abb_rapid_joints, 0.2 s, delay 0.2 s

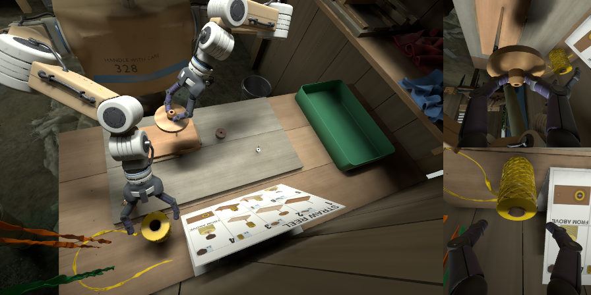R joints 121 -3 -126 62 -58 6 74, 637 -131 955, 61 -7 -79, 11 99 0, 104, tips 0 -60 146, 0 60 147. L joints 121 23 -77 104 -69 23 20, 378 16 1056, 13 -55 -83, 97 23 0, 22, tips 0 18 145, 0 -20 146. Torso joints 390. Base. Camera 743 -82 1558, -36 33 -87, 42 89 16
T_ROB_R: MoveAbsJ [121.4,-2.5,-125.7,61.5,-57.6,5.6,73.9], vmax, fine, tool0;
T_ROB_R: g_MoveTo 103.7;
T_ROB_R: Set_thumb [0.0,-60.5,145.8];
T_ROB_R: Set_index [0.0,59.8,146.6];
T_ROB_L: MoveAbsJ [120.8,23.0,-77.5,104.2,-69.4,23.1,20.1], vmax, fine, tool0;
T_ROB_L: g_MoveTo 21.8;
T_ROB_L: Set_thumb [0.0,18.5,145.5];
T_ROB_L: Set_index [0.0,-19.9,146.1];
Set_torso [390.5];
Set_base [0.0,0.0,0.0];

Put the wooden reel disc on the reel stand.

T_ROB_R: MoveAbsJ [121.3,-2.6,-125.8,61.4,-57.6,5.6,73.9], vmax, fine, tool0;
T_ROB_R: g_MoveTo 104.1;
T_ROB_R: Set_thumb [0.0,-60.0,146.1];
T_ROB_R: Set_index [0.0,59.7,147.0];
T_ROB_L: MoveAbsJ [121.6,28.8,-74.7,114.9,-68.6,26.0,23.4], vmax, fine, tool0;
T_ROB_L: g_MoveTo 7.2;
T_ROB_L: Set_thumb [0.0,-3.0,135.8];
T_ROB_L: Set_index [0.0,10.9,131.3];
Set_base [0.1,-0.1,0.0];
